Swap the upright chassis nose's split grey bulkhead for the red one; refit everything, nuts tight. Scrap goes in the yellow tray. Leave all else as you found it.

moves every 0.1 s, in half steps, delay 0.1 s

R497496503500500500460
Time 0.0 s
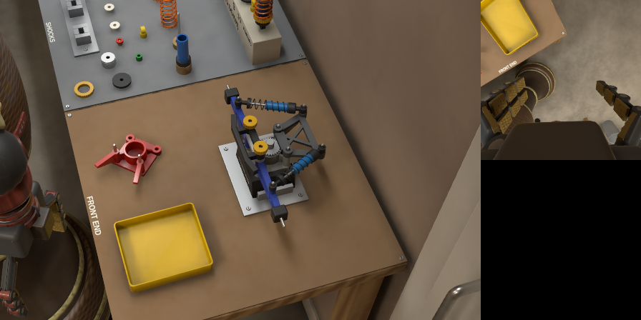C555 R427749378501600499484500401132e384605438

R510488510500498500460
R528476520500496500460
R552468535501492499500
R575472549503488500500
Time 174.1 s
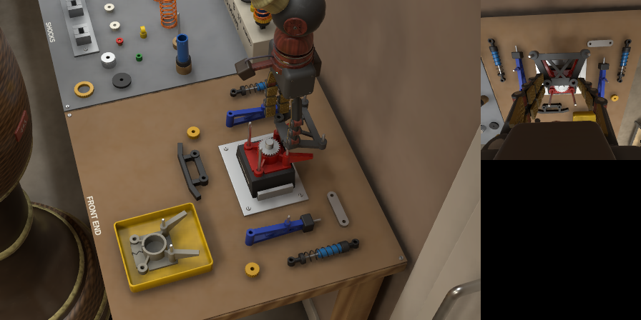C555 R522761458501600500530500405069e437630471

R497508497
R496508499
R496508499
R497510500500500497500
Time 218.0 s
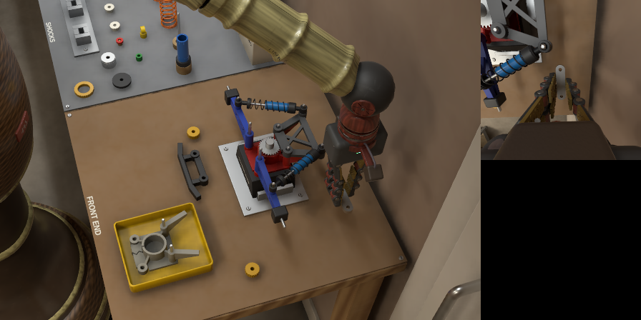C555 R549775435501600500595498530017e454662458

R456404521
R436418530
R418440537
R407456543
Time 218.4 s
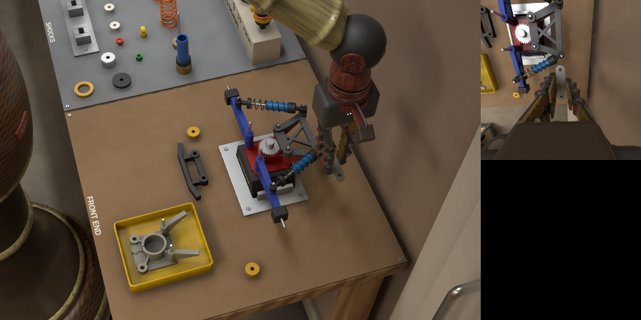C555 R541756439502600500595498530017e445642461

R401478546
R404494546
R411510541500500503500
R427520534
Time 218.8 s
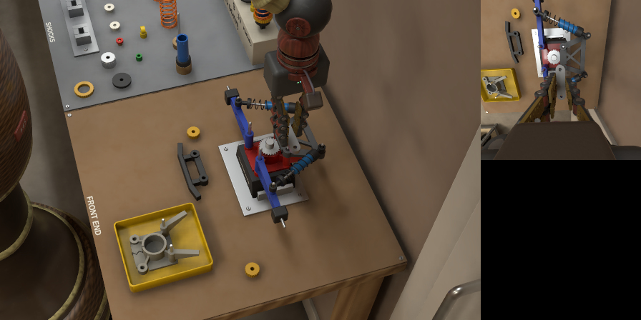C555 R521750449502600500595498530017e432625466

R449524523
R470522513
R487512504
R494504500
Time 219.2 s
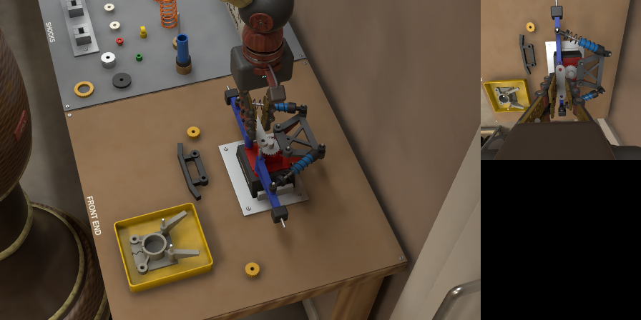C555 R510755454501600500595499530017e427621469

hold
hold
hold
R496500499
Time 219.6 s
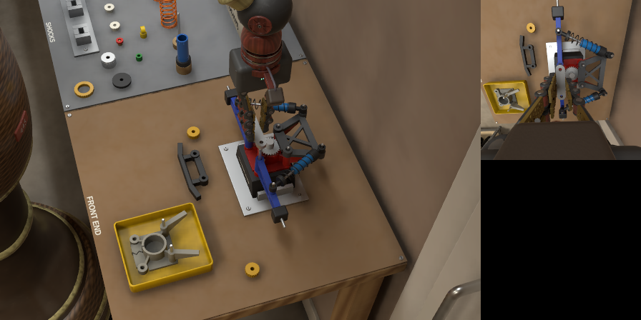C555 R509756454501600500595499530017e427621469

R496506499
R496508499
R496508499
R496508499
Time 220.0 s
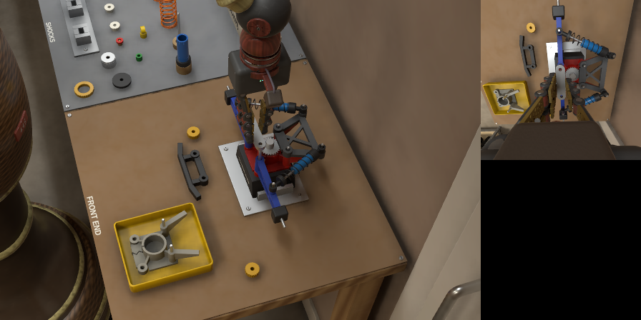C555 R509758454501600500595499530017e428622469

R497508500
R496508499
R496510499
R496510499
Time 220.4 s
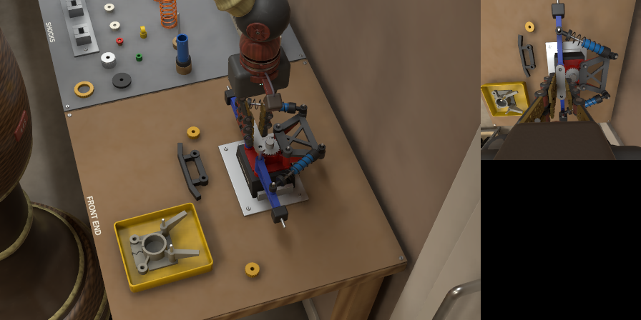C555 R509760454501600500595499530017e429623469

R496508499
R496508499
R496508499
R496508499
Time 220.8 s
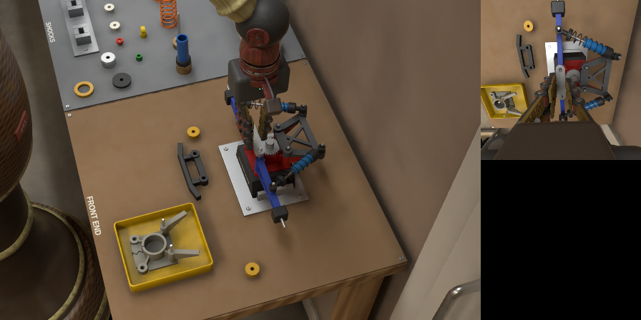C555 R509762454501600500595499530017e430624469

R496508499
R496510499
R496510499
R496510499
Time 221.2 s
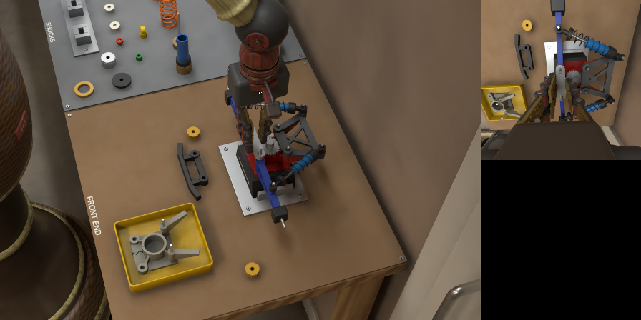C555 R509765454501600500595499530017e431626468

R496506499
hold
hold
R497498500501500501512
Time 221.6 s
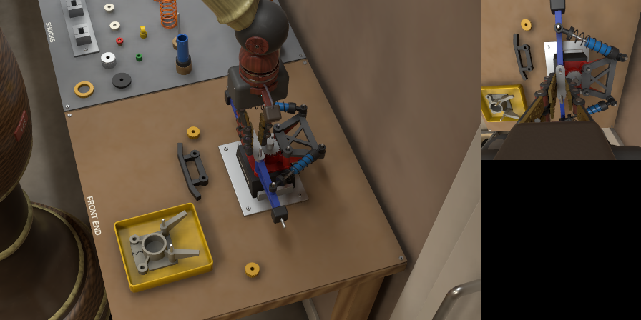C555 R509766454501600500595499530017e431627468

R499498499
R499498499500500500500
hold
hold
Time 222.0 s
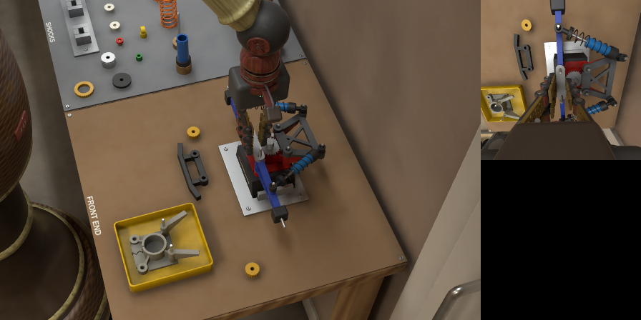C555 R509766454500600501595499530017e432627468

hold
hold
hold
R496474499501500499526
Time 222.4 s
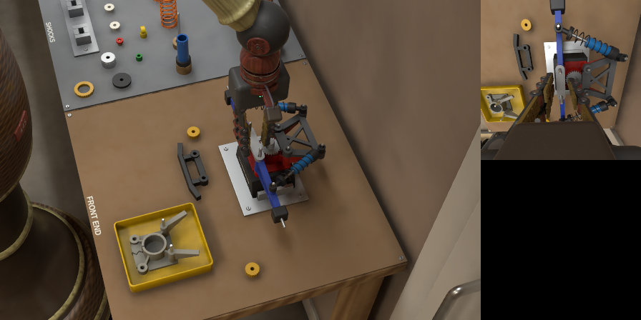C555 R509767454500600500595499530029e432627468

R492454500
R472444500
R443452503
R421476503499500501500
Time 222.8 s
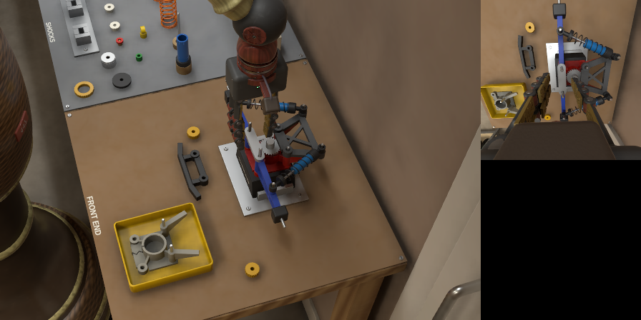C555 R507759455501600501595499530047e427622469

R410508506
R414542505
R428564504
R445580502
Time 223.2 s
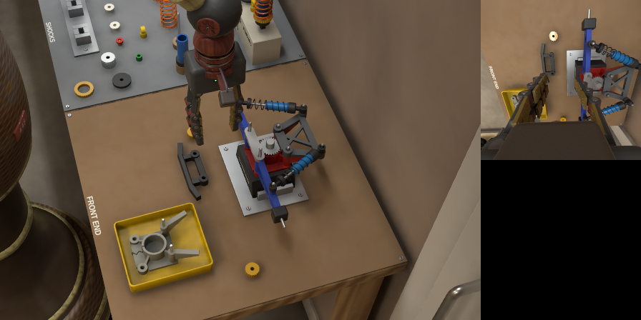C555 R490760456501600500595499530055e418615470

R462584502500500500500
R477574500
R486558500
R493538499
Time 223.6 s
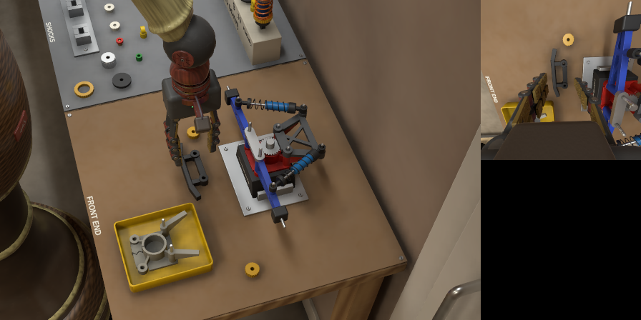C555 R481778456501600500595499530055e423622468

R494522500
R497508500
hold
hold
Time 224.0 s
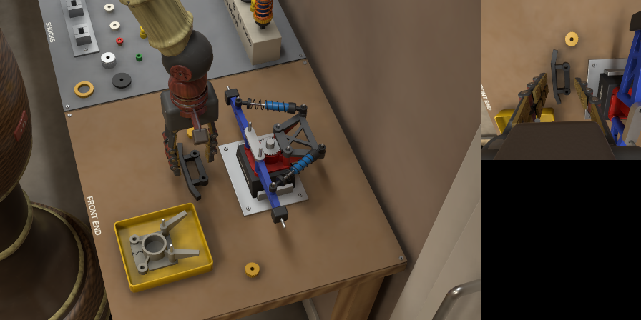C555 R481785456501600500595499530055e426626467

hold
hold
hold
R500498497
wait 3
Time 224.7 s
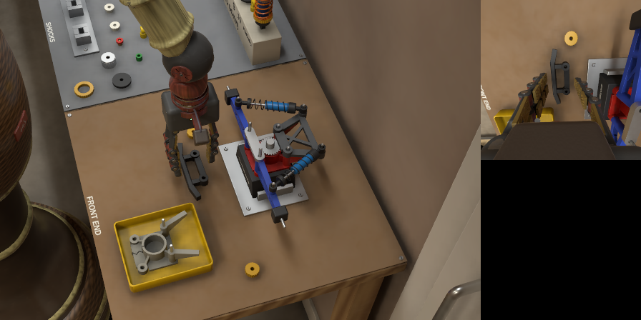C555 R481785456501600500595499530055e426627467

R497510497
R497522497500498500500
R497528497
R499522499500498500479
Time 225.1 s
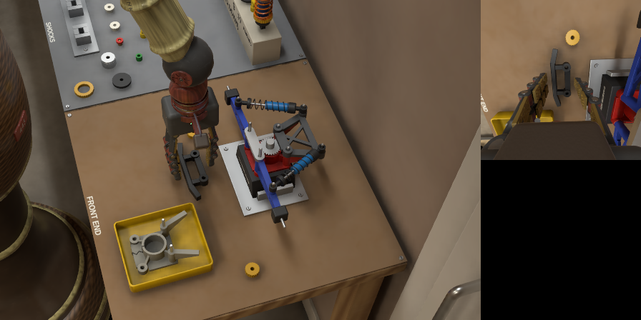C555 R481788456501600500595499531055e427628467

R497512500
R497502500
R497498500
hold
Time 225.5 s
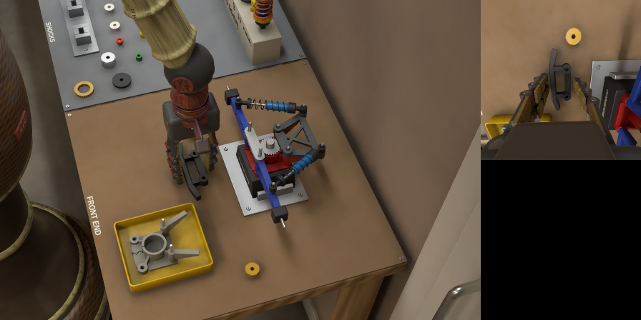C555 R481791456501600500595499531049e429631466

hold
hold
hold
R499498499500500500491
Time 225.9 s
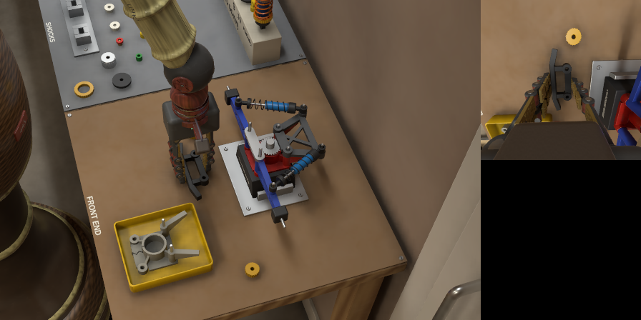C555 R481791456501600500595499531040e429631466

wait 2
R497474500
R500448500
R510420499
R520404497500502500500
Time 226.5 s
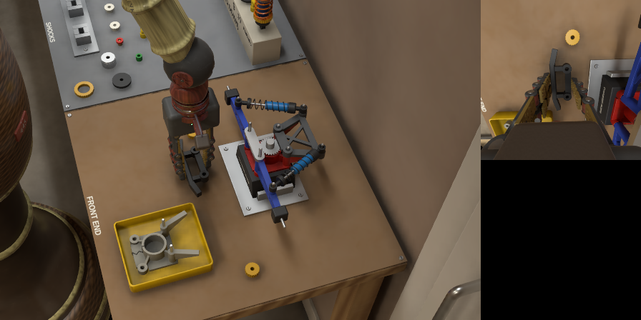C555 R481786456501600500595499531040e427627467

R534400494
R547406493
R561414493
R571422491
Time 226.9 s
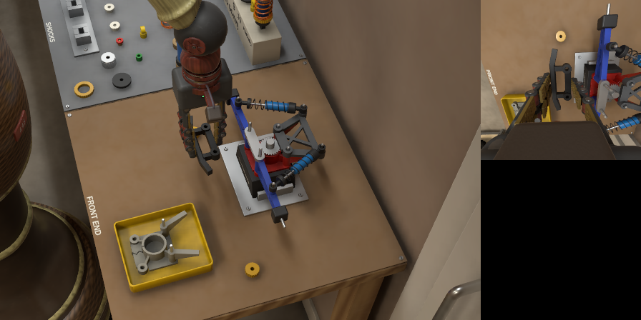C555 R488766455501600500595499530040e420618469

R569440493
R561460493
R545486494
R525504497
